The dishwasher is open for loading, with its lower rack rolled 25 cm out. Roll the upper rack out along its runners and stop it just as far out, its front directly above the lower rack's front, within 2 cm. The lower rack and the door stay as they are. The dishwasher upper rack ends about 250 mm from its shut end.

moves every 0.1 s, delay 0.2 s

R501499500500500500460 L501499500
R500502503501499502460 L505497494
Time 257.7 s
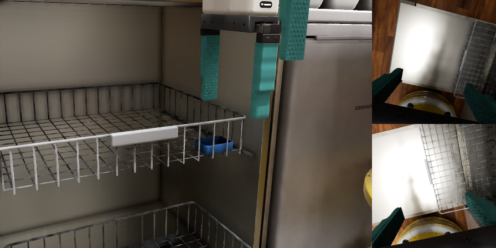C517 R517531388500600500450500587110e557387410 L534509335500600500450500587110e594379355

R500506507502498506460 L511494484
R501511512504497509460 L517490474
R500513517506496512478 L522487467
R497512521507496515500 L523487466
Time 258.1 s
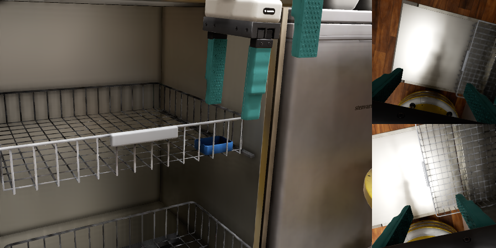C517 R517533390494600502449495586070e558387408 L537508330500600500450500587110e595377353

R496510524507495516500 L521489470
R495507527508495516500 L516491477
R493505528508495516500 L511493484
R492503528507495517500 L507496491
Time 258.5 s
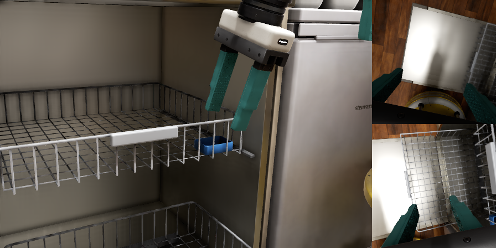C517 R516539400473596511446475580056e567391393 L546503316500600500450500587110e602373345

R492502528507495517500
R491500528508495516500
R490499528508495516500
R489499527508495517500
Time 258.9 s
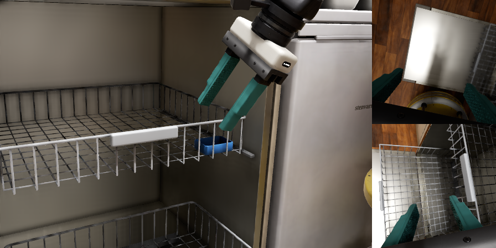C517 R512540412449584518449454572056e580404376 L548501312500600500450500587110e605372342

R488500526508494517500
R487500524507495516500
R486501521506496514500
R487502515505496512500
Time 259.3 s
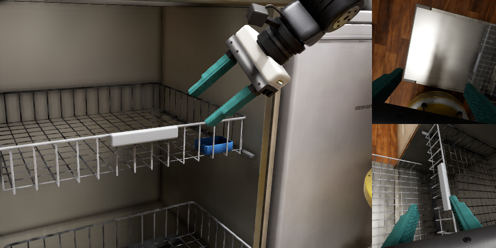C517 R507540423429567522457434562056e595427365 L548502312500600500450500587110e605372342

R490502509504497509500
R494502504503499505500
R498501503501500502500
hold
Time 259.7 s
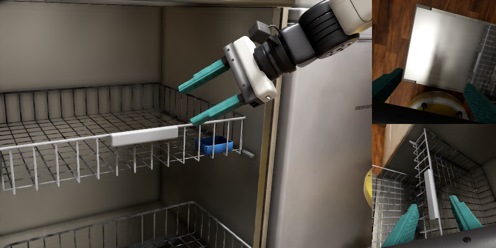C517 R501541428419554522465424555056e605448365 L548502312500600500450500587110e605372342

hold
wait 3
R501499501 L501498501
hold
hold
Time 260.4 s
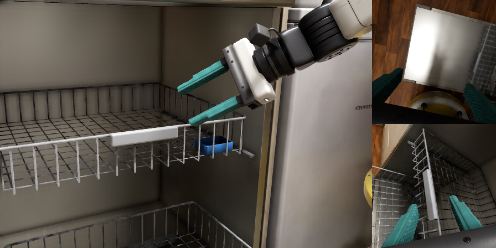C517 R501541429418553522465424554056e606451365 L548502312500600500450500587110e605372342

R500501501 L501499501
R495506502
R489513504e487510508
R483519507500501500500e476510512
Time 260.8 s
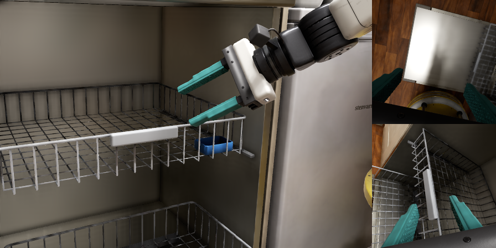C517 R501542429418553522465424554056e606451365 L548501312500600500450500587110e605372342

R478523508500502500500e468509516
R476524509e465508519
R476522509500501501500e465507520
R479517507e470505519
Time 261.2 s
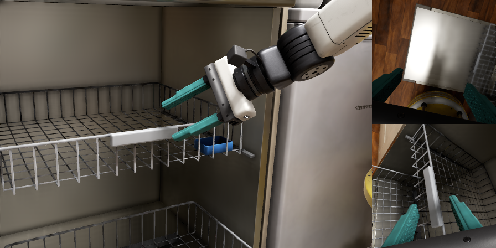C517 R492551431419553524467423555056e597455370 L548501312500600500450500587110e605372342

R483513506500500500484e475503516
R488508504e481501513
R492504503e487500509
R496502501
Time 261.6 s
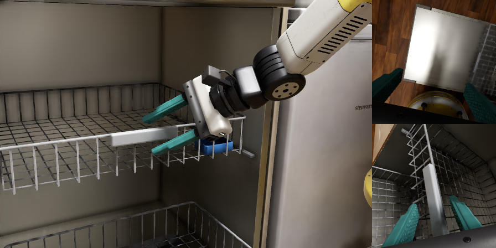C517 R483558435418552525468423555056e584457378 L548501312500600500450500587110e605372342

hold
R501499501
R501499501500500500460
hold
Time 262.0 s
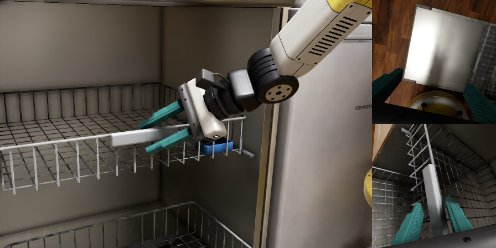C517 R482559435418552525467423555040e581457380 L548501313500600500450500587110e605372342

hold
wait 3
R503501496
R506501491
R512501482
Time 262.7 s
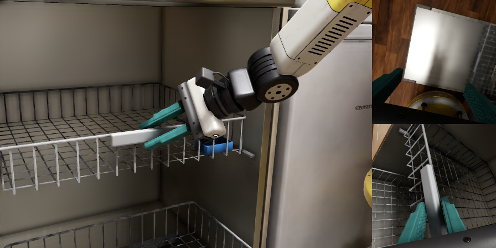C517 R481559435418552525468423555029e581457380 L548501313500600500450500587110e605372342

R517502473
R522502465
R526502459
R528502455
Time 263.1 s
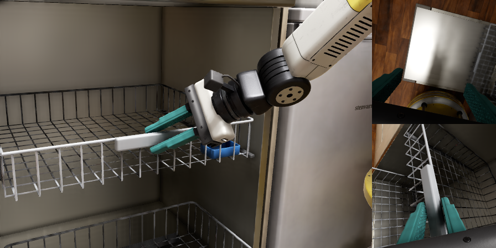C517 R486559428418552526469423555029e586458376 L548501313500600500450500587110e605372342

R529502455
R529501455
R529501455e546508491
R530502454e526491491
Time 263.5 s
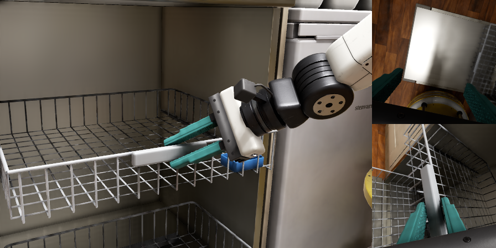C517 R496559410419552526469422555029e606460368 L548501312500600500450500587110e605372342

R530502454
R528502457
R525502464
R520502472498500498500
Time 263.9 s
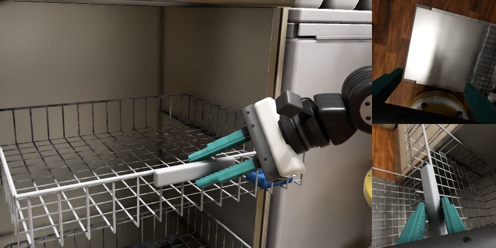C517 R507559391418551526469422554029e617456364 L548501313500600500450500587110e605372342

R515502480
R511502488
R508502493
hold
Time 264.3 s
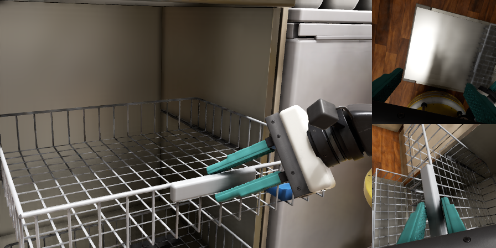C517 R512559382418551526469422554029e614449362 L548501312500600500450500587110e605372342

hold
hold
R500499501500500500500
hold
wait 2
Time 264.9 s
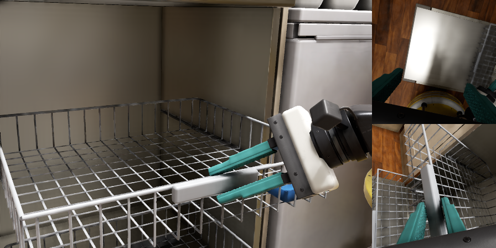C517 R513559381418551526469422555029e614448362 L548501312500600500450500587110e605372342

R501499500500500500527
hold
hold
R500499501
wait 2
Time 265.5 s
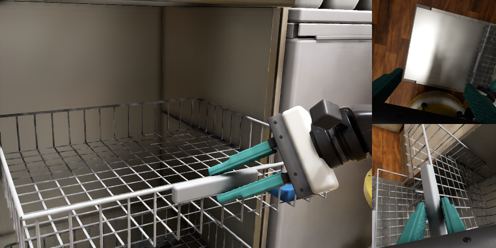C517 R513559381418551526469422554029e614448362 L548501312500600500450500587110e605372342

hold
hold
R504499499499500500500
R514496496498500499500
R523491492
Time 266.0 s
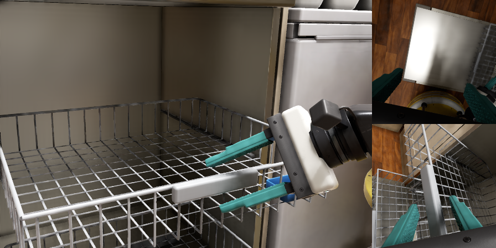C517 R513559381418551526469422555056e614448362 L548501312500600500450500587110e605372342

R530486487
R533484484e520479493
R534487482e518481495
R531491481e512484497
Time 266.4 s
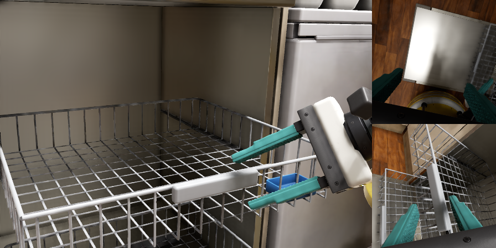C517 R525553375419552525468424556056e623440359 L548501312500600500450500587110e605372342

R524495482
R517498487
R508500494
hold
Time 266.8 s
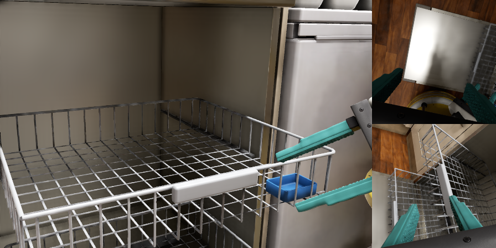C517 R536551368419552525468423556056e627436358 L548501312500600500450500587110e605372342

hold
R500499501
hold
hold
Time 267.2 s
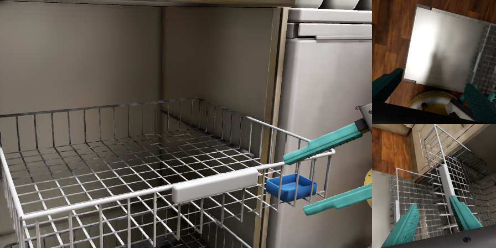C517 R537551367419552525468423556056e628435358 L548501312500600500450500587110e605372342

R500499501
hold
hold
hold
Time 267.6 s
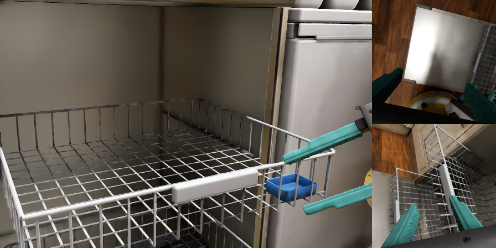C517 R537551367419552525468423556056e628435358 L548501312500600500450500587110e605372342

hold
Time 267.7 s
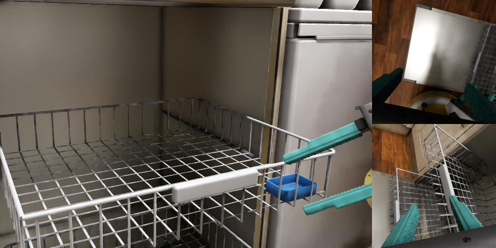C517 R537551367419552525468423556056e628435358 L548501312500600500450500587110e605372342

hold
R500499501
done
